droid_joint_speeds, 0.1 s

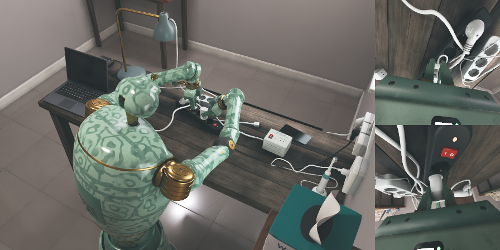R joints 82 -5 -47 44 120 -107 -39, 589 92 896, -26 66 -71, -93 -37 -1, 26. L joints 84 27 -57 89 129 -142 44, 565 151 920, 1 -5 -100, 91 42 -2, 14. Torso joints 226. Base. Camera -332 -769 2029, 49 53 -70, 72 -69 -2

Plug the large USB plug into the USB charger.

[0.00, 0.00, 0.00, 0.00, 0.00, 0.00, 0.00, 1.00, 0.02, -0.01, -0.02, -0.01, 0.00, -0.02, 0.00, 1.00, 0.000, 0.000, 0.000, 0.00]
